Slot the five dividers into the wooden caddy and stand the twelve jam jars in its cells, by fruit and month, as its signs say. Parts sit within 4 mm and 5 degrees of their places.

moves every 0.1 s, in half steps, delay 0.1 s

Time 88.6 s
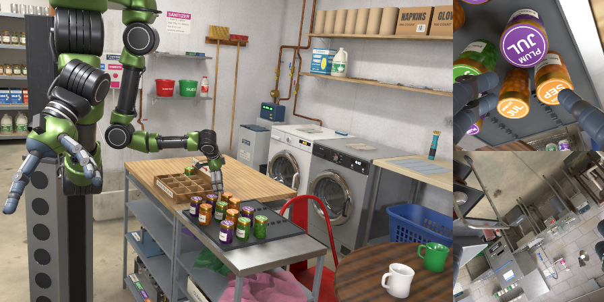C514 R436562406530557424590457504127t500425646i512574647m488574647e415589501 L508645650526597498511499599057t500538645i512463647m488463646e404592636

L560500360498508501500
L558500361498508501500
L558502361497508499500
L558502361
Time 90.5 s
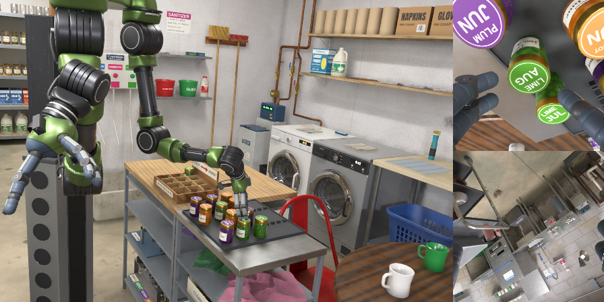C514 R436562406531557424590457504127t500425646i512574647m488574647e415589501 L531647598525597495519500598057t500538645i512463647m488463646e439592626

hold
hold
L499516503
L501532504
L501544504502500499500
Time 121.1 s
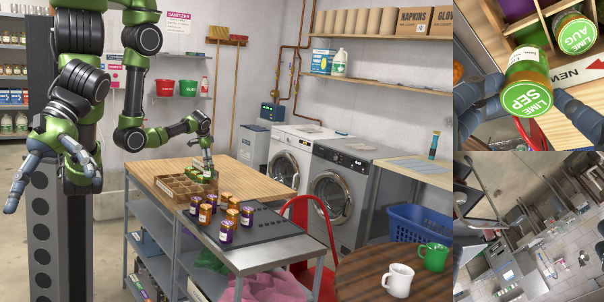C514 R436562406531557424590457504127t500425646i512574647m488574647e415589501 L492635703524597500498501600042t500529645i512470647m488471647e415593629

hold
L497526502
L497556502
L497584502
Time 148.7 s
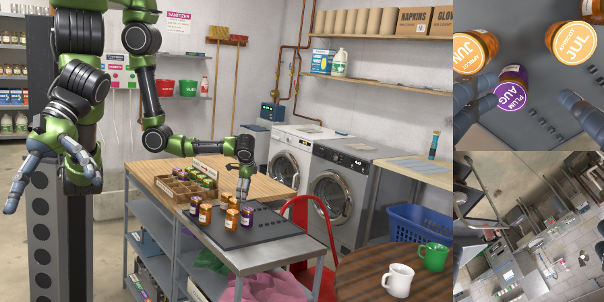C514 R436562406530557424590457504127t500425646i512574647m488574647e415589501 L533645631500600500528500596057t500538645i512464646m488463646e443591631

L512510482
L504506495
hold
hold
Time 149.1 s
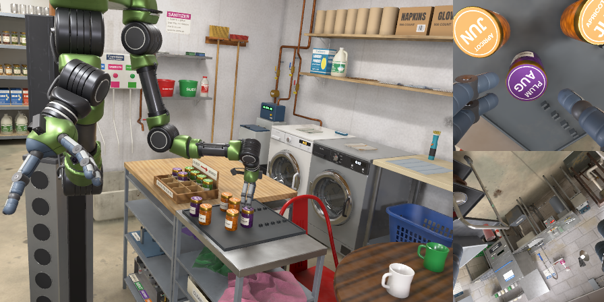C514 R436562406531557424590457504127t500425646i512574647m488574647e415589501 L536647626500600501529499596057t500538645i512464646m488463646e448590630

hold
L499516503
L499532503
L498544501
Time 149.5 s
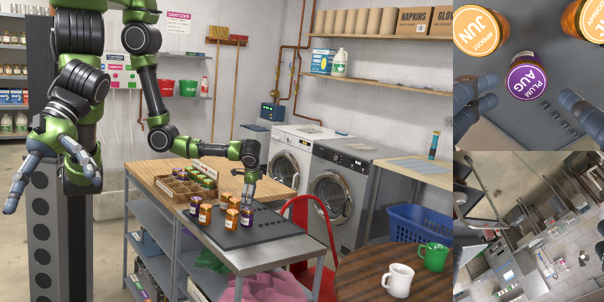C514 R436562406531557424590457504127t500425646i512574647m488574647e415589501 L537648626500600500529500596057t500538645i512464646m488463646e448590630

L498544501t500497500i500502500m500503500
L498534501499500498500t500496500i500503500
L498522501t500498500i500502500
L497512502t500495500i500504500m500504500
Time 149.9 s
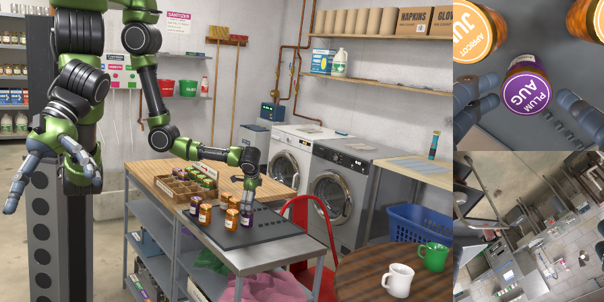C514 R436562406531557424590457504127t500425646i512574647m488574647e415589501 L537655626500600500529500596053t500535645i512465646m488465646e448590629

Lt500500501i500501500m500501500
hold
Lt500497500i500504500m500504500
Lt500495500i500505500
Lt500495500m500505500
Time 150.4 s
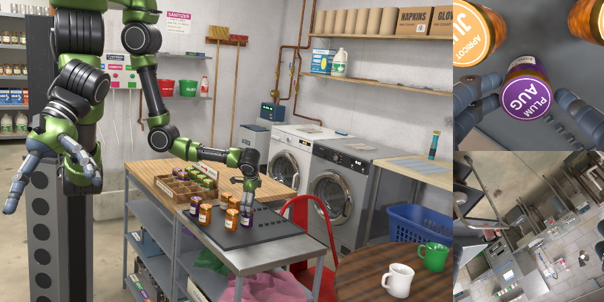C514 R436562406531557424590457504127t500425646i512574647m488574647e415589501 L537656626500600500529500596050t500534646i512467646m488467646e448590629

Lt500498500i500505500m500505500
Lt500497499i500502500m500502500
Lt500491498i500507499m500506499
Lt500484495i500510497m500510497
Lt500484495i500511497m500511497
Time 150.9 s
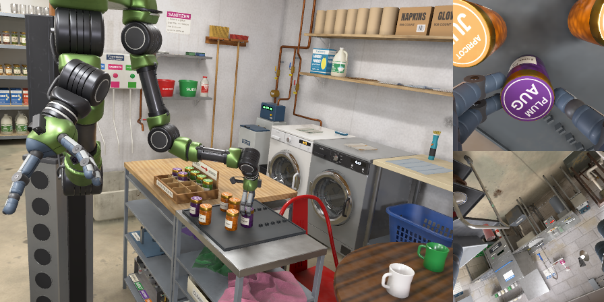C514 R436562406531557424590457504127t500425646i512574647m488574647e415589501 L537656626500600500529500596043t500530645i512470647m488470647e448590629

Lt500484496i500513497m500512497
hold
Lm500513497
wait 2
L499482503
L499460503
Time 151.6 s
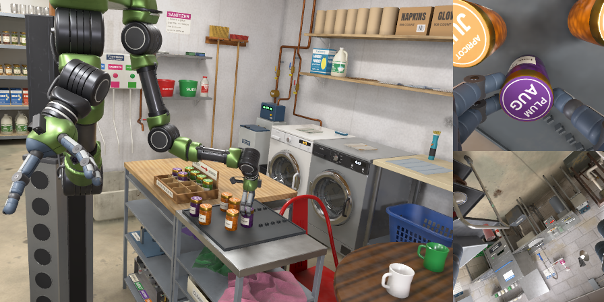C514 R436562406531557424590457504127t500425646i512574647m488574647e415589501 L537656626500600500529500596041t500529645i512471646m488471646e448590629

L498428504
L495404506
L484384518
L469378536
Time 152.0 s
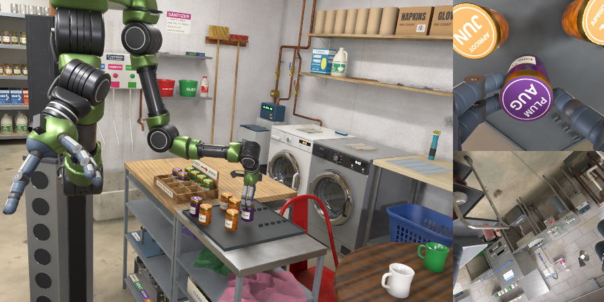C514 R436562406531557424590457504127t500425646i512574647m488574647e415589501 L537648626501600500529500596041t500529645i512471646m488471646e447590630

L449392564498498501500
L430416586
L417448602
L410472612
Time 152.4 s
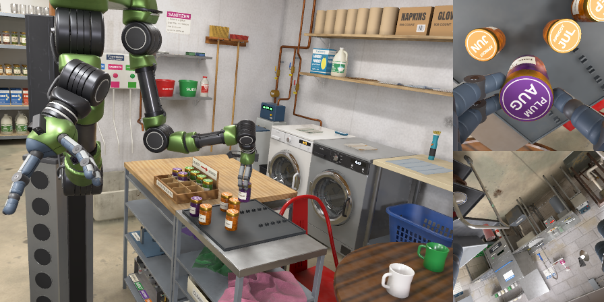C514 R436562406531557424590457504127t500425646i512574647m488574647e415589501 L530630634501600499528500596041t500529645i512471646m488471646e442591632

L406488615500498500500
L406494617
L405498616500498500500
L405498616500498500500
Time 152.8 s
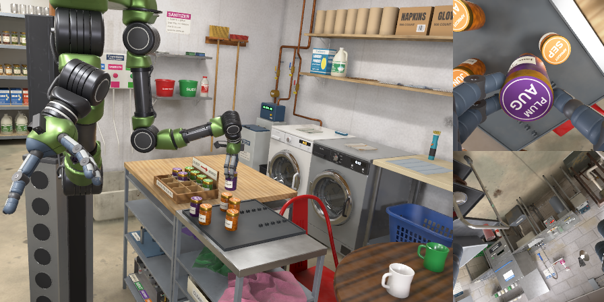C514 R436562406531557424590457504127t500425646i512574647m488574647e415589501 L516627651500600499528501596041t500529645i512471646m488471646e427593636

L405500616
L405500616501498502500
L406500617501498502500
L406502617501496502500
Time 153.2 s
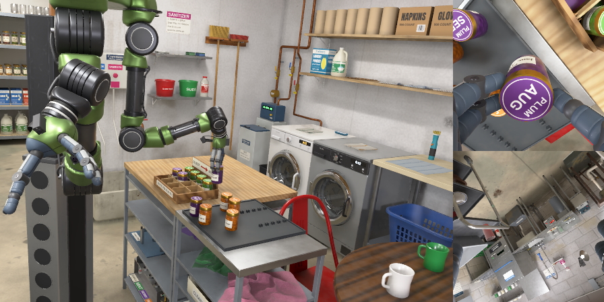C514 R436562406531557424590457504127t500425646i512574647m488574647e415589501 L501627670500600498527502596041t500529645i512471646m488471646e415593634

L406504617
L403508617500498500500
L405512616500498500500
L406520615
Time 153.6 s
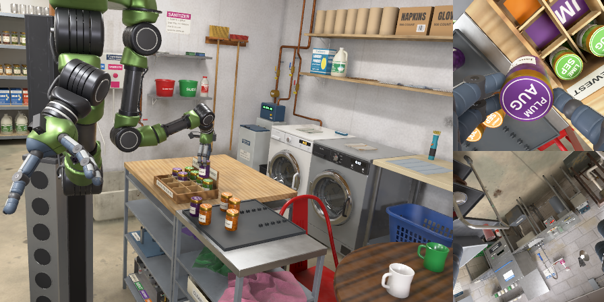C514 R436562406531557424590457504127t500425646i512574647m488574647e415589501 L486628688500600498525502597041t500529645i512471646m488471646e411592628

L418528600
L433532582
L455532555
L474528532
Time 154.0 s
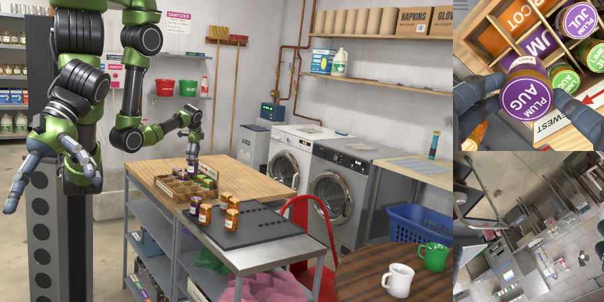C514 R436562406531557424590457504127t500425646i512574647m488574647e415589501 L472631704500600497525503597041t500529645i512471646m488471646e413592625

L487520516
hold
hold
hold
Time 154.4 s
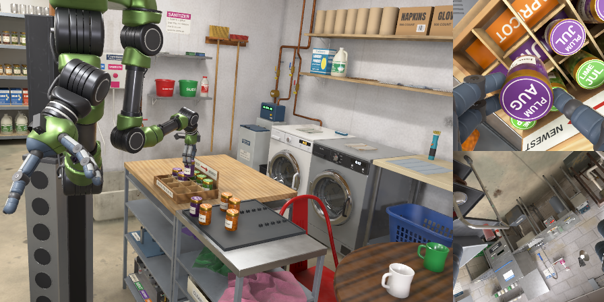C514 R436562406531557424590457504127t500425646i512574647m488574647e415589501 L469635709500600498525502597041t500529645i512471646m488471646e414592624

hold
L498524501
L498554501502500499500
L498582501
L497592499
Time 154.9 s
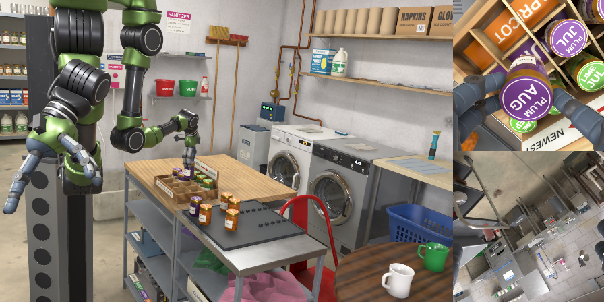C514 R436562406531557424590457504127t500425646i512574647m488574647e415589501 L469639709500600498525502597041t500529645i512471646m488471646e414592624

L497582502
L497566502
L498544501
L498528501
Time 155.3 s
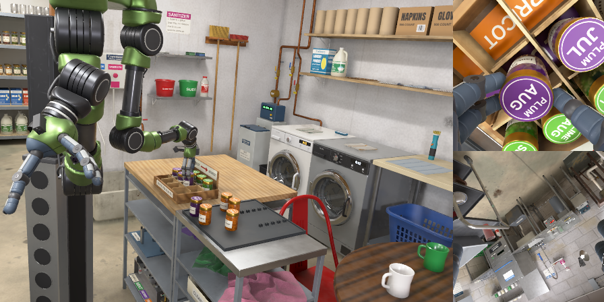C514 R436562406531557424590457504127t500425646i512574647m488574647e415589501 L469652709500600498525502597041t500529645i512471646m488471646e414592623

hold
L498508501t500489498i500510498m500510498
Lt500496499i500503499m500503499
Lt500501500i500499500m500499500
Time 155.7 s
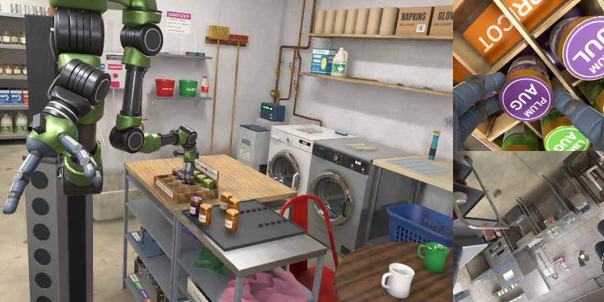C514 R436562406531557424590457504127t500425646i512574647m488574647e415589501 L469656709500600499525501597041t500529645i512471646m488471646e414592624

Lt500502500i500498500m500498500
Lt500503500i500497500m500497500
Lt500503500i500497500m500497500
hold
Lt500502500
Lt500502500
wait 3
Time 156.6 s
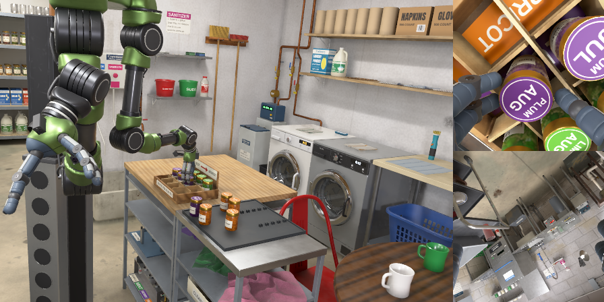C514 R436562406531557424590457504127t500425646i512574647m488574647e415589501 L469656709500600499525501597051t500535645i512466646m488466646e414592624

L498484501
L502466499t500503500i500497500m500497500
L512450482
L527444462
L546452432
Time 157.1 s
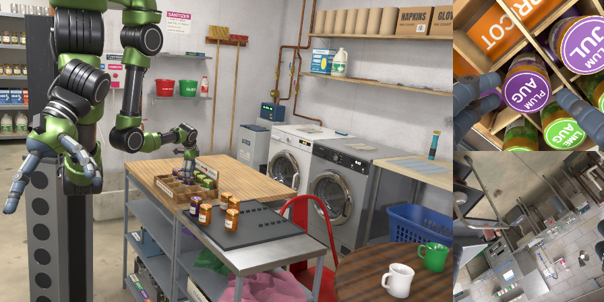C514 R436562406531557424590457504127t500425646i512574647m488574647e415589501 L469652708500600499525501597055t500536645i512465646m488465646e413592623

L559466409
L563480390
L559488380500500500500
L547494374
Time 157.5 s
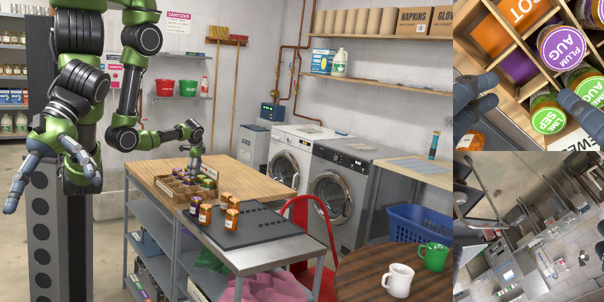C514 R436562406530557424590457504127t500425646i512574647m488574647e415589501 L478646695500600499525501597057t500537645i512464646m488464646e408591623

L532498369500498500500
L515500366
L503502362
L493504362
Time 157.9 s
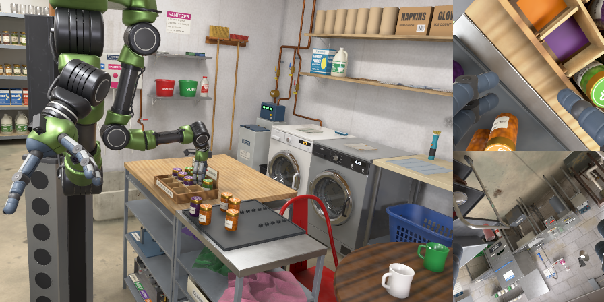C514 R436562406530557424590457504127t500425646i512574647m488574647e415589501 L485645675499600500524500597057t500537645i512464646m488464646e400590627

L488506365
L488506380
L489508399
L494508427500500500500
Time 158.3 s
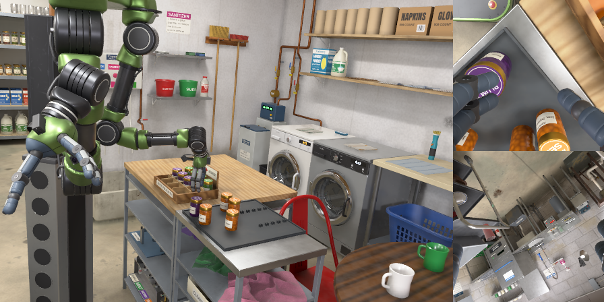C514 R436562406531557424590457504127t500425646i512574647m488574647e415589501 L484646653500600500524500597057t500537645i512463646m488464646e394589636

L495510450
hold
hold
hold
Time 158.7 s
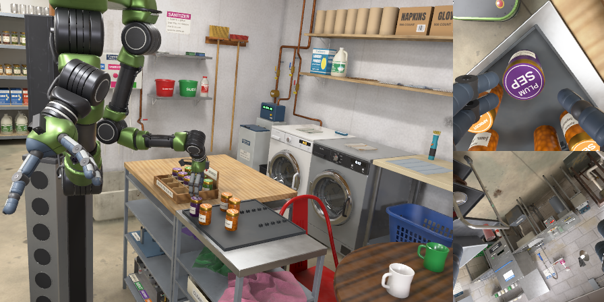C514 R436562406531557424590457504127t500425646i512574647m488574647e415589501 L483647643500600501524499597057t500537645i512463646m488464646e394589641

hold
L498516501
L498532501
L498544501
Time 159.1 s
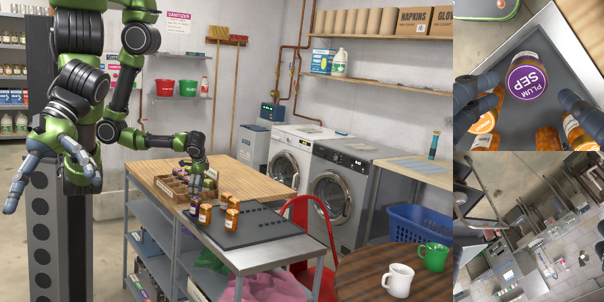C514 R436562406531557424590457504127t500425646i512574647m488574647e415589501 L483648643500600500524500597057t500537645i512463646m488464646e394589641

L499544503
L499536503t500496500i500503500m500503500
L499524503t500498500
L498512501t500494500i500505500m500504500
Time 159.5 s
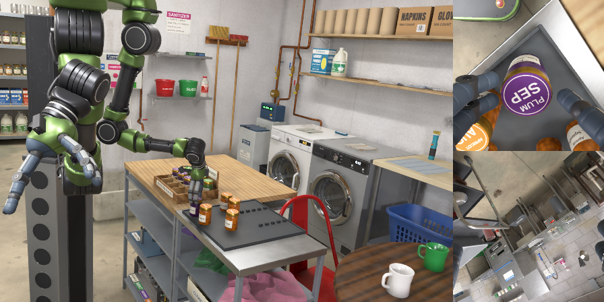C514 R436562406531557424590457504127t500425646i512574647m488574647e415589501 L483655643500600500524500597054t500536645i512464646m488464646e395589641

Lt500500501i500501500m500500501
Lm500500501
Lt500497500i500504500m500504500
Lt500495500i500505500m500506500
hold
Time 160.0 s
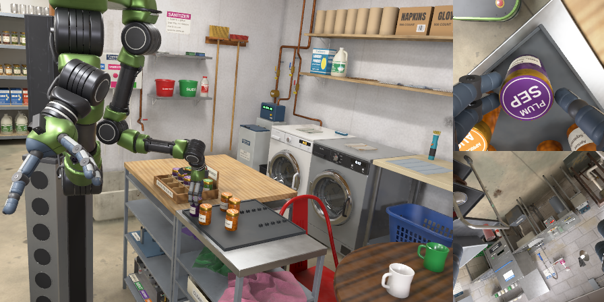C514 R436562406531557424590457504127t500425646i512574647m488574647e415589501 L483656643500600500524500597051t500534646i512467647m488466647e395589641

Lt500495500i500499500m500506500
Lt500497499i500502499m500503499
Lt500491497i500507498m500507498
Lt500485496i500512498m500511497
Lt500484496i500512498m500512497
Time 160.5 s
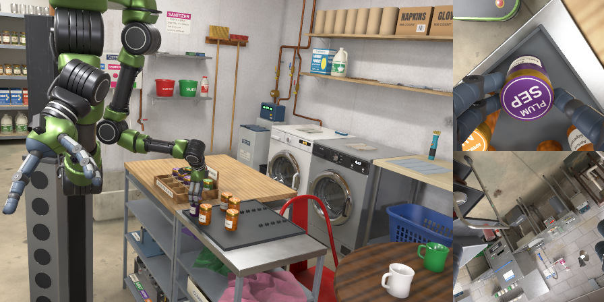C514 R436562406531557424590457504127t500425646i512574647m488574647e415589501 L483656643500600500524500597042t500530645i512470646m488470647e395589641

Lt500485496m500513497
hold
hold
L498484501
L499464503
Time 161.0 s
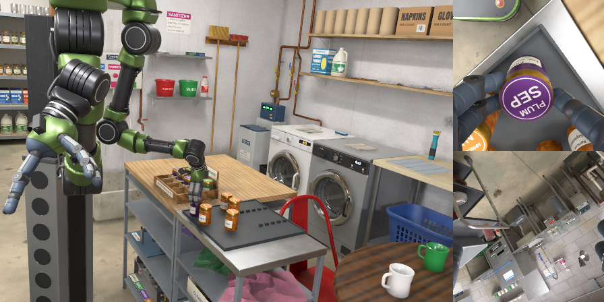C514 R436562406531557424590457504127t500425646i512574647m488574647e415589501 L483656643500600500524500597041t500529645i512470646m488471647e395589641

L497434507
L497414517
L493404543498500501500
L491406572
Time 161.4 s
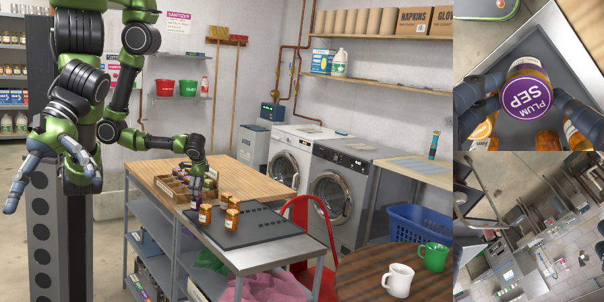C514 R436562406531557424590457504127t500425646i512574647m488574647e415589501 L483648643500600500524500597041t500529645i512470646m488471647e394589641

L488424603497500499500
L486446621
L485470634
L485484638500500500500
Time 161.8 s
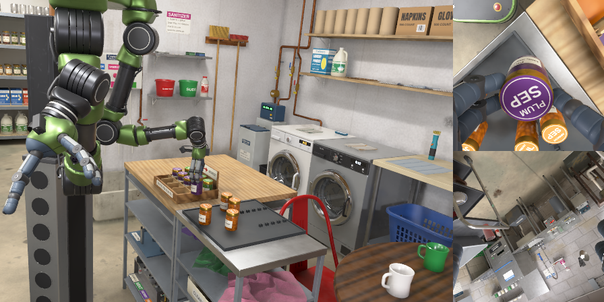C514 R436562406531557424590457504127t500425646i512574647m488574647e415589501 L482635657500600498524502597041t500529645i512470646m488471647e393588633

L485494641
L485500638500500500500
L486506626
L488506607500500500500
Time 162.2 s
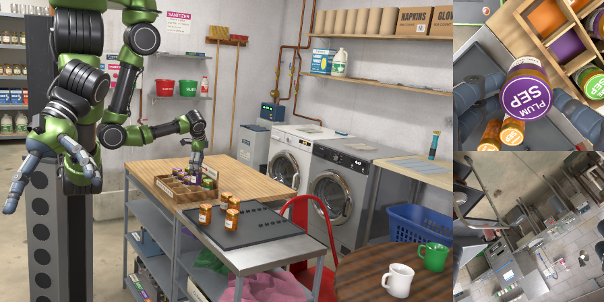C514 R436562406531557424590457504127t500425646i512574647m488574647e415589501 L479633678500600497524503597041t500529645i512470646m488471647e400590624

L491508579
L492508552
L495508528
hold
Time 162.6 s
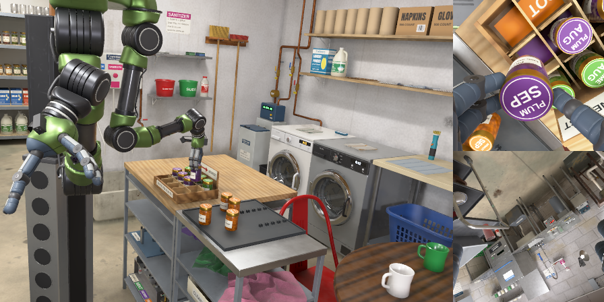C514 R436562406531557424590457504127t500425646i512574647m488574647e415589501 L478635692499600497524503597041t500529645i512470646m488471647e408591624

hold
hold
L498498501
hold
L498512501501500502500
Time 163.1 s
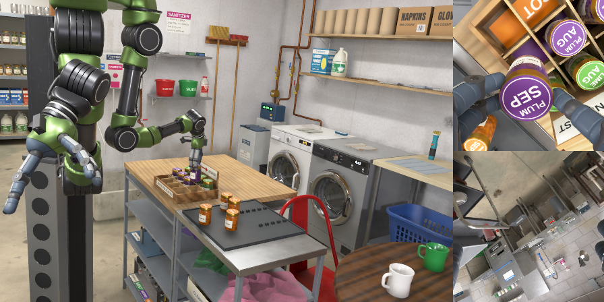C514 R436562406531557424590457504127t500425646i512574647m488574647e415589501 L478635694499600497524503597041t500529645i512470646m488471647e408592624

L498538501502500503500
L498568501
L498588501
L498588501503500501500
